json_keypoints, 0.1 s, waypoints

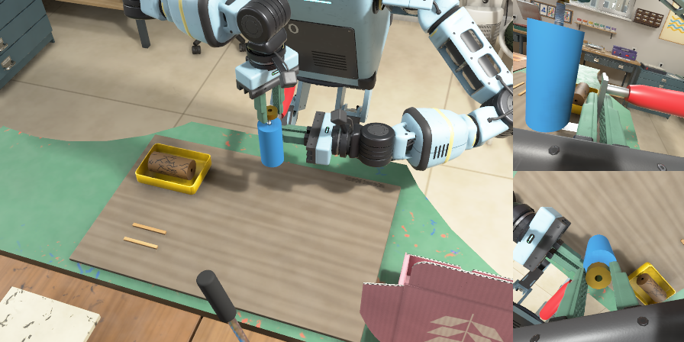R 473 54 259, 0 0 -100, 86 -51 0, 29. L 418 44 154, 10 -99 0, -99 -10 2, 5. Base. Camera 1274 377 991, -63 -29 -72, -35 93 -7
{"right": {"points": [473.4, 53.5, 378.9, 452.1, 66.2, 259.0, 494.1, 41.2, 258.8]}, "left": {"points": [406.0, 163.8, 154.5, 405.5, 43.2, 154.5, 430.8, 45.7, 154.1]}, "base": [0.0, 0.0, 0.000]}

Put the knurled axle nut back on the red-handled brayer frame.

{"right": {"points": [473.6, 50.2, 379.9, 464.0, 55.3, 260.0, 481.5, 44.8, 259.8]}, "left": {"points": [405.4, 164.2, 154.8, 407.9, 43.9, 154.6, 427.8, 45.9, 154.2]}, "base": [0.0, 0.1, 0.001]}
